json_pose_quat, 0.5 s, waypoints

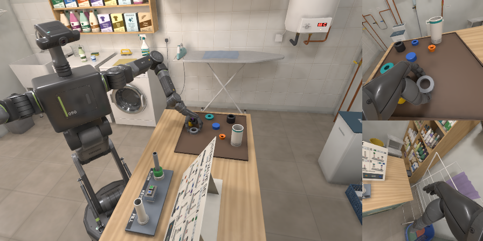R 542 -269 1320, 0 0 -100, 100 0 0, 96, tips 15 -12 123, 21 106 124, 4 106 125, -13 107 122, -28 104 102. L 274 543 874, 35 -20 -91, -51 -86 0, 52, tips 15 -13 124, 24 -79 125, 7 -81 125, -10 -40 66, -21 -39 59. Base. Camera 1071 -82 1654, -68 46 -57, 59 80 -6
{"right": {"position": [0.542, -0.269, 1.320], "rotation": [0.001, 0.707, 0.707, 0.000], "gripper": 0.096, "thumb": [0.015, -0.012, 0.123], "index": [0.021, 0.106, 0.124], "middle": [0.004, 0.106, 0.125], "ring": [-0.013, 0.107, 0.122], "little": [-0.028, 0.104, 0.102]}, "left": {"position": [0.274, 0.543, 0.874], "rotation": [0.053, 0.944, -0.257, 0.202], "gripper": 0.052, "thumb": [0.015, -0.013, 0.124], "index": [0.024, -0.079, 0.125], "middle": [0.007, -0.081, 0.125], "ring": [-0.010, -0.040, 0.066], "little": [-0.021, -0.039, 0.059]}, "base": [0.000, 0.000, 0.000]}

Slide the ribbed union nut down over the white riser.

{"right": {"position": [0.542, -0.268, 1.320], "rotation": [0.000, 0.707, 0.707, -0.001]}, "left": {"position": [0.303, 0.503, 0.912], "rotation": [0.056, 0.941, -0.264, 0.202], "gripper": 0.045, "thumb": [0.015, -0.019, 0.123], "index": [0.024, -0.076, 0.125], "middle": [0.006, -0.076, 0.124]}}
